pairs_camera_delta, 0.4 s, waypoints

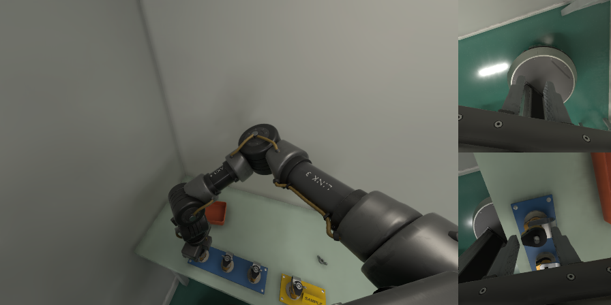R -102 346 611, -1 74 67, 32 -64 70, 49. L -283 542 488, 0 74 67, 74 -45 50, 30. Base. Camera 748, 0 -74 -67

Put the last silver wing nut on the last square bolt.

R: position x=+17 y=-21 z=-13 rotation rx=+0.0 ry=+7.0 rz=+6.3 grip=-14 | L: position x=+0 y=+0 z=+0 | base forward=+0 left=+0 turn_left=-0.1
